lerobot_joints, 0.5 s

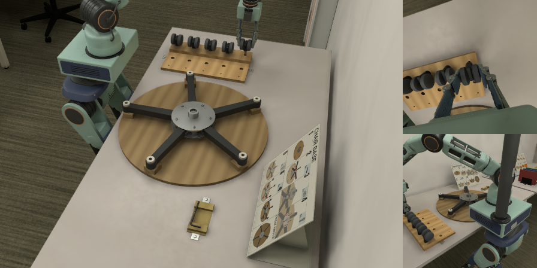R joints -55 57 -32 71 31 60 109, 523 375 92, 0 0 -100, 100 1 0, 47. Torso joints 388. Base. Camera 724 -1263 1116, -17 69 -70, 97 25 1
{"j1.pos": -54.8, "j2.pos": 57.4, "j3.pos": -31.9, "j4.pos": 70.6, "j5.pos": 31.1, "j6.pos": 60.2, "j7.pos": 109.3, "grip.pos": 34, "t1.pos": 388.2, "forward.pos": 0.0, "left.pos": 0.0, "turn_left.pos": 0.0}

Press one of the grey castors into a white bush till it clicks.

{"j1.pos": -51.4, "j2.pos": 47.2, "j3.pos": -34.4, "j4.pos": 77.2, "j5.pos": 27.2, "j6.pos": 64.1, "j7.pos": 96.7, "grip.pos": 22, "t1.pos": 388.3, "forward.pos": -0.2, "left.pos": 0.1, "turn_left.pos": 0.0}
